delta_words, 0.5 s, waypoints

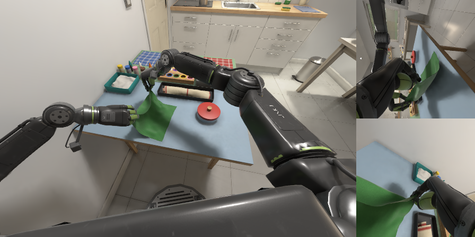R -155 410 515, -13 99 3, -91 -13 40, 0, tips 13 46 123, 22 51 126, 7 53 128, -12 47 121, -28 49 109. L -192 406 309, 23 74 63, -97 13 21, 0, tips 9 -50 122, 21 -46 124, 2 -54 129, -12 -47 122, -28 -49 109. Base. Camera 514, 0 79 61, 100 0 0

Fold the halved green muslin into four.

R left 23 down 33 away 4 tipaway 1 cw 1t507534479i496476488m498484492r500500500l500501500 L left 24 down 32 away 5 tipaway 0t511470481i497520490m504519490r500499500l500500500 B500500500
